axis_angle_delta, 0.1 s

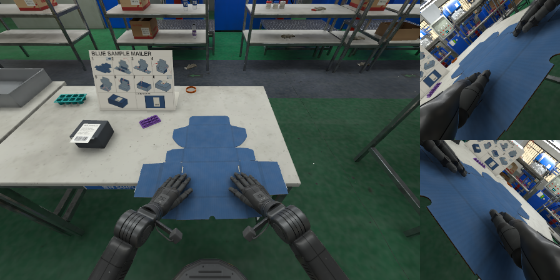R 351 -131 769, 20 8 -98, 90 39 21, 30, tips 56 104 74, 27 143 97, 4 154 101, -18 145 97, -40 121 87. L 345 123 768, 20 -8 -98, -91 34 -21, 30, tips 55 -104 75, 27 -144 97, 4 -154 101, -17 -144 98, -40 -121 88. Base. Head 0 46. Camera 81 0 1405, 68 0 -74, 0 -100 0

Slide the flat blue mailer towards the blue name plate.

right position: 0.3 0.2 1.7; rotation: -0.31 0.95 0.09 0.9; gripper: 2.6; thumb: 0.0 0.1 0.0; index: 0.0 0.0 0.0; middle: 0.2 -0.7 0.6; ring: 0.0 0.0 0.1; little: 0.0 0.1 -0.2
left position: 0.3 -0.1 1.7; rotation: 0.32 0.95 -0.04 0.9; gripper: 2.7; thumb: 0.0 0.0 0.0; index: 0.0 0.1 0.0; middle: 0.1 0.6 0.7; ring: 0.0 0.1 0.1; little: 0.0 -0.1 -0.2
base: 0.0 0.0 0.0
head: 0.1 -0.1
